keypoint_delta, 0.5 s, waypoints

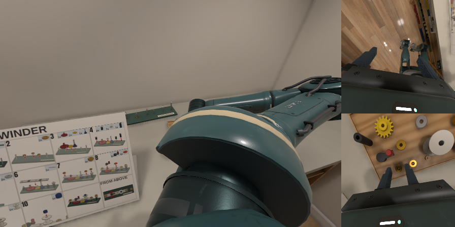R 91 439 445, -1 95 32, 100 0 2, 36. L -374 154 -242, 0 100 0, 41 0 91, 110. Base. Head -66 34. Camera 493, 0 56 83, 100 0 0

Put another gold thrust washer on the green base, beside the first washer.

R498523500508501500494501499
